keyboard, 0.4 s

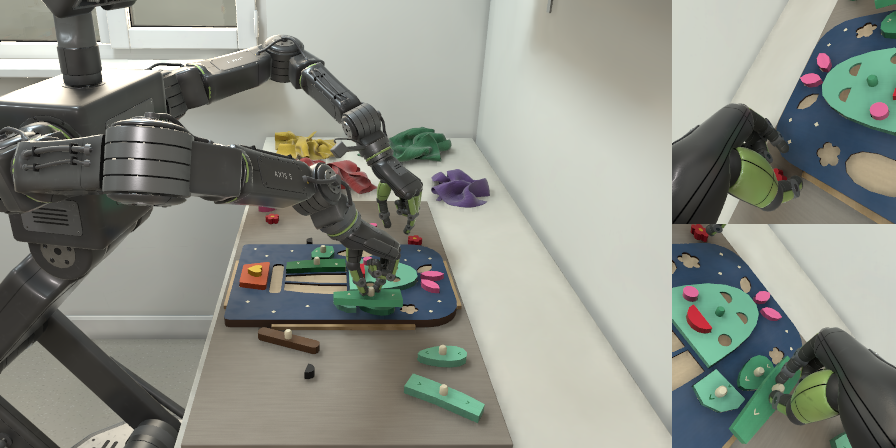R 61 546 916, 0 100 -1, 93 0 37, 1, tips 15 36 124, 16 58 125, 6 44 68, -10 40 60, -21 40 54. L 130 559 1184, 1 100 0, -80 1 60, 17, tips 15 -24 124, 15 -70 125, 7 -43 73, -10 -41 64, -21 -39 58. Base. Camera 1433, 0 43 90, 100 -1 0

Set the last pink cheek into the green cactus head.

R> a56 w83 q1 x1 thumb 0 3 -1 index 0 -3 -1 middle 0 0 -3 ring -1 1 -2 little 0 1 -1 L> a36 f10 w86 q26 middle 0 0 1 ring 0 1 1 little 0 0 1
